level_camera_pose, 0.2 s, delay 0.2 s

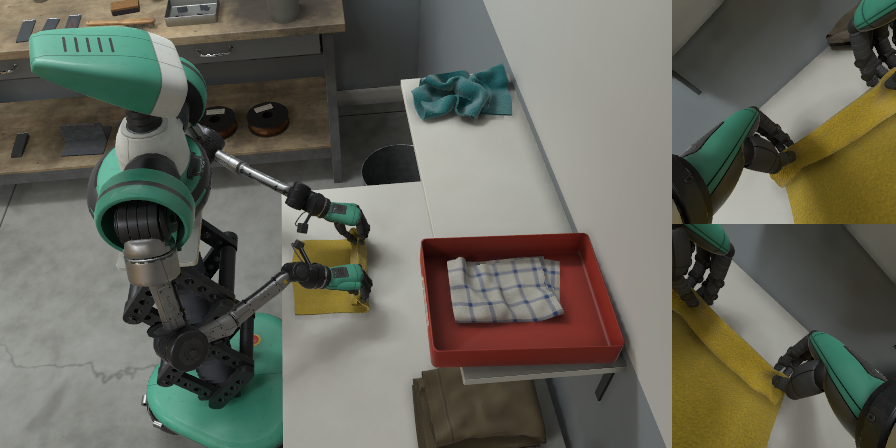R -16 1411 1033, 32 94 6, 92 -33 22, 5, tips 17 34 125, 22 54 127, 3 52 126, -13 47 122, -28 49 109. L -15 1410 1209, 33 94 -5, -94 33 11, 4, tips 17 -35 125, 22 -54 127, 4 -54 127, -13 -47 122, -28 -49 109. Base. Camera 2241, -4 74 67, 100 6 0
R496853508532594506592467522005t500500500i500500500m500500500r500500500l500500500 L496852552533594495406533511004t500500500i500500500m500500500r500500500l500500500 B500500500

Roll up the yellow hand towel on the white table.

R492854508540591505589460523000t499517495i498488495m501494497 L492854552540591498409540511000t499482493i499513495m501507496
